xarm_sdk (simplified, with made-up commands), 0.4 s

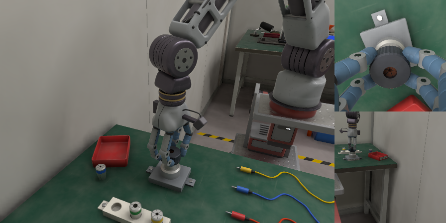R 767 -312 840, 0 1 -100, 96 -29 0, 29, tips 19 -23 145, 18 23 146, -18 23 146, -18 -23 145. Base. Camera 1199 -150 1213, -82 -33 -48, -38 93 1
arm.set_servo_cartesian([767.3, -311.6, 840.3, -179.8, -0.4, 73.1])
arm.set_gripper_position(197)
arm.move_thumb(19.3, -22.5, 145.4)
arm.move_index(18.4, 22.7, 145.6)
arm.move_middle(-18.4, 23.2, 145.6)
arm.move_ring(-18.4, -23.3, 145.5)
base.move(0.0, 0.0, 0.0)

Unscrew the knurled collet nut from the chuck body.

arm.set_servo_cartesian([767.2, -312.6, 842.4, -179.9, -0.1, 122.9])
arm.set_gripper_position(97)
arm.move_thumb(18.2, 11.0, 127.7)
arm.move_index(18.4, -23.3, 116.8)
arm.move_middle(-18.4, -23.6, 116.8)
arm.move_ring(-18.4, 23.1, 116.7)
base.move(0.0, 0.2, 0.0)
